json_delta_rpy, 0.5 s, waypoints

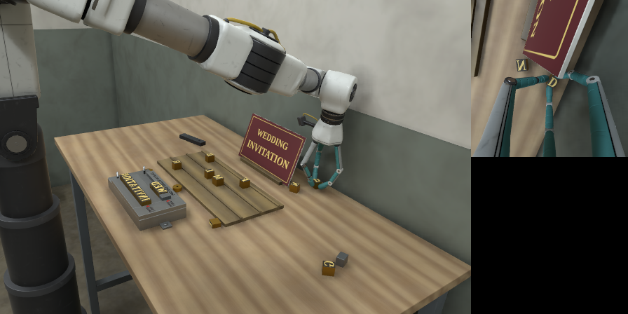R 726 -97 18, 3 17 -99, 99 -16 0, 19, tips 0 -8 199, 18 10 199, -16 9 200. Base. Camera -25 -812 529, 51 76 -40, 84 -54 3

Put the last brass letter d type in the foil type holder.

{"arm": {"position": {"x": -19.2, "y": -11.5, "z": 10.0}, "rotation": {"roll": -0.1, "pitch": -0.3, "yaw": 0.9}, "grip": 0.01, "thumb": {"thumb_x": 0.0, "thumb_y": 6.1, "thumb_z": -2.0}, "index": {"index_x": -10.5, "index_y": -6.1, "index_z": -3.2}, "middle": {"middle_x": 10.3, "middle_y": -5.2, "middle_z": -3.1}}, "base": {"forward": 0.4, "left": -0.6, "turn_left": 0.0}}
